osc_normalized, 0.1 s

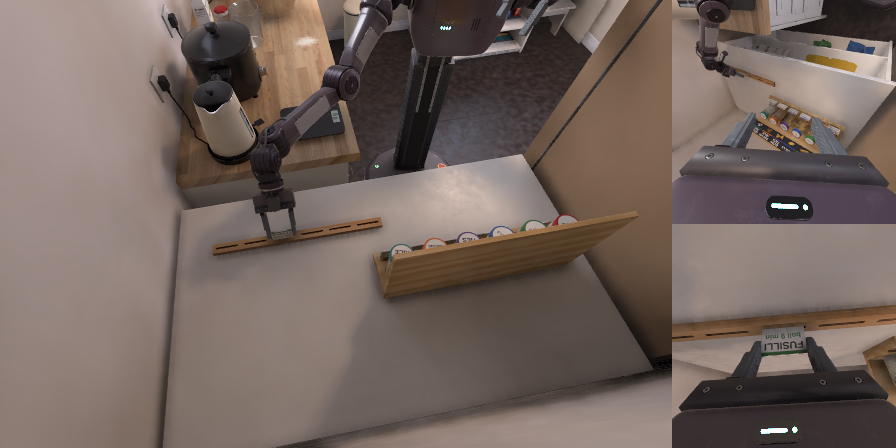R 724 -520 47, 64 14 -75, -21 98 0, 61. L 333 66 413, 46 -45 -76, -9 84 -54, 80. Base. Camera 1157 -308 862, -49 -6 -87, -4 100 -4

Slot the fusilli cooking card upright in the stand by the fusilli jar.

[-0.001, 0.008, 0.002, 0.000, 0.000, 0.000, -0.02, 0.000, 0.000, 0.000, 0.000, 0.000, 0.000, -0.45, 0.000, 0.000, 0.000]
